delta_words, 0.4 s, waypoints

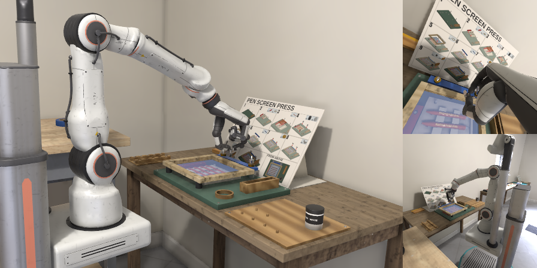R 118 362 1497, 5 100 -1, 95 -4 30, 0, tips 25 50 154, 26 81 157, 9 63 93, -15 60 83, -31 58 75. Base. Camera 455, 1 20 98, 100 -3 0

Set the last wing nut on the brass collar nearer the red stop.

R left 20 away 92 tipaway 1 ccw 14 close 1t501503499i501496498m500500500r500500500l501500501 B500500500
